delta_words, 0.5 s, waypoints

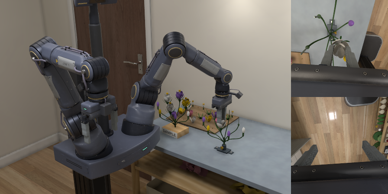R -171 558 1127, 0 100 0, 67 0 74, 110. L 340 781 1681, 0 100 0, -66 0 -75, 28. Base. Camera 973, -1 36 93, 100 4 0

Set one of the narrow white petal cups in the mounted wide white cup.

R right 0 L right 1 down 1 away 1 open 12 B500500500
